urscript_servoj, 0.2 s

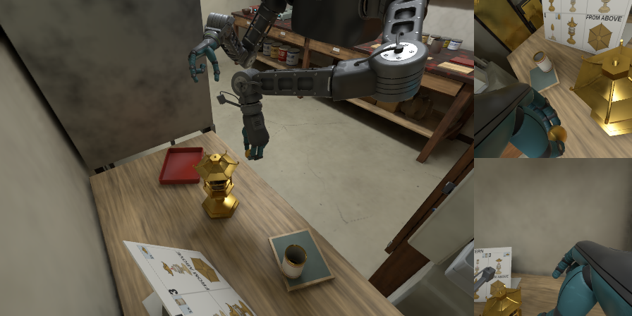R joints 18 21 -24 124 26 -67 54, 527 -40 377, 18 64 -74, 98 -5 18, 39, tips 15 10 124, 15 84 125, 7 44 74, -10 40 66. L joints 71 37 -94 99 60 -96 147, 499 175 192, -3 -25 -97, -13 -96 25, 20, tips 15 -30 124, 24 -65 125, 7 -65 125, -10 -43 56. Torso joints 529. Camera 847 652 690, -40 -63 -66, -84 55 -2
servoj([0.3064, 0.3635, -0.4258, 2.1704, 0.4521, -1.1732, 0.9389]) # right
rq_move(152) # right
set_thumb([0.015, 0.010, 0.124]) # right
set_index([0.015, 0.084, 0.125]) # right
set_middle([0.007, 0.044, 0.074]) # right
set_ring([-0.010, 0.040, 0.066]) # right
servoj([1.2402, 0.6514, -1.6340, 1.7298, 1.0474, -1.6801, 2.5668]) # left
rq_move(201) # left
set_thumb([0.015, -0.030, 0.124]) # left
set_index([0.024, -0.065, 0.125]) # left
set_middle([0.007, -0.065, 0.125]) # left
set_ring([-0.010, -0.043, 0.056]) # left
set_torso([0.529])

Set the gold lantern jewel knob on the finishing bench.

servoj([0.3648, 0.2614, -0.5010, 1.9566, 0.4447, -1.0815, 0.9138]) # right
rq_move(146) # right
set_thumb([0.015, 0.009, 0.124]) # right
set_index([0.015, 0.086, 0.125]) # right
servoj([1.1624, 0.6475, -1.7090, 1.7023, 0.9069, -1.5289, 2.4194]) # left
rq_move(239) # left
set_thumb([0.017, -0.042, 0.121]) # left
set_index([0.023, -0.057, 0.124]) # left
set_middle([0.007, -0.060, 0.123]) # left
